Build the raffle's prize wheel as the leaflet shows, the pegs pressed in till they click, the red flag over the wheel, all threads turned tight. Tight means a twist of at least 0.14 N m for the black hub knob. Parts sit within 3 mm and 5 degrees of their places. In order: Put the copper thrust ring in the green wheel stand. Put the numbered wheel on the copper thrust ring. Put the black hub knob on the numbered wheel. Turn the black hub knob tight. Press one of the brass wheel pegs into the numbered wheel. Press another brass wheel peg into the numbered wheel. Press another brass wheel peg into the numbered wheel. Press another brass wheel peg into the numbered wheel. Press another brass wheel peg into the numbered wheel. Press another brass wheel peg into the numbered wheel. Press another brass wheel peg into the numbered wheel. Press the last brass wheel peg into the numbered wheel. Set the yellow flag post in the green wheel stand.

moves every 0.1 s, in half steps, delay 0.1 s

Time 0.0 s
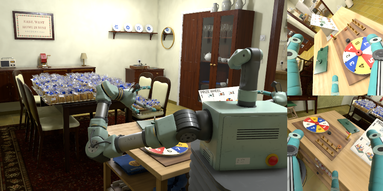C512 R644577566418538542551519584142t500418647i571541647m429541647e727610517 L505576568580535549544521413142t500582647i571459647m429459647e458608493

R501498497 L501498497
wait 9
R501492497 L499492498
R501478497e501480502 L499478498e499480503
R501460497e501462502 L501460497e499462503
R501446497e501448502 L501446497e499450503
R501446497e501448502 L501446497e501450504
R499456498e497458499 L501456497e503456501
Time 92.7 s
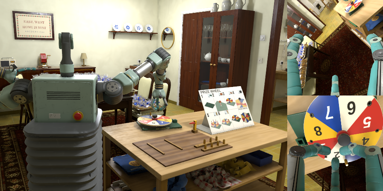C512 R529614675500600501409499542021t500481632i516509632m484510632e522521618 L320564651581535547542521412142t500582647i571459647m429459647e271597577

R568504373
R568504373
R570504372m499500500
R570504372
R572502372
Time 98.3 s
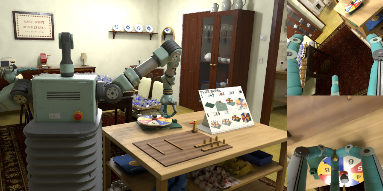C512 R537615637500600499406500533006t500489632i509506632m490505632e532510586 L320564651581535547542521412142t500582647i571459647m429459647e271597578

R453542561
R474552534
R490548514
R496536506t500515488i481486481m522490480
R496520501t500512491i486488486m518493485
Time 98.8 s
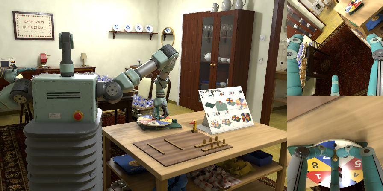C512 R528624649500600499405501531006t500489632i509506632m490505632e531517601 L320564651581535547542521412142t500582647i571459647m429459647e271597577

Rm518493486
hold
hold
R499502503
hold
R501506502502500499500
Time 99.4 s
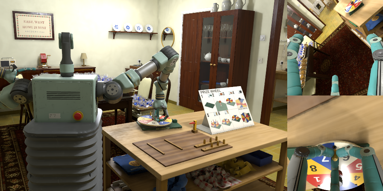C512 R528626649500600499405500531006t500489632i509506632m490505632e531518602 L320564651581535547542521412142t500582647i571459647m429459647e271597577

R501510502
R501514502
R498514501
R498512501
R496512501
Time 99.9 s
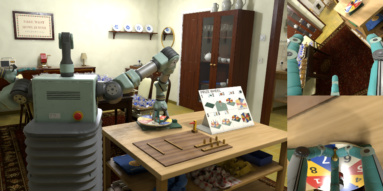C512 R528628649500600500405500531006t500489632i509506632m490505632e532519602 L320564651581535547542521412142t500582647i571459647m429459647e271597577

R497516503
R497520503
R499522503
R498526501t500513490i484487484m520492484
R499530503t500515489i482486482m522491482
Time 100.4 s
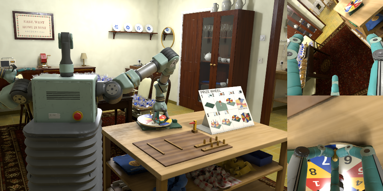C512 R528630649501600501405500531006t500489631i510506631m490505631e532520603 L320564651581535547542521412142t500582647i571459647m429459647e271597577

R501534502t500517488i478487479m522488479
hold
hold
hold
R500518500
R500504500
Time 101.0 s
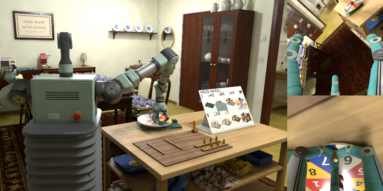C512 R528630649501600501405501531007t500489630i509506630m489505630e532521604 L320564651581535547542521412142t500582647i571459647m429459647e271597578

R500492500
R498484501
R496476501
R494476500
hold
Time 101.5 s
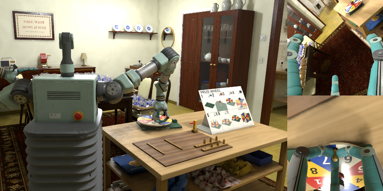C512 R529628649500600500405500531006t500489631i509507631m490505631e532519602 L321564651581535546542521412142t500582647i571459647m429459647e271597578

R496500501
hold
R499506504
hold
hold
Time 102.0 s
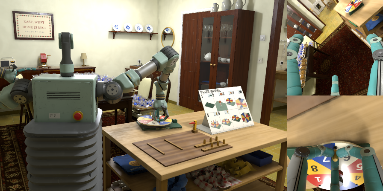C512 R528626649500600500405500531006t500489631i509507631m490505631e532518601 L320564651581535547542521412142t500582647i571459647m429459647e271597577

hold
R496504499
R497508499
R497512499
R498512501
R496512501
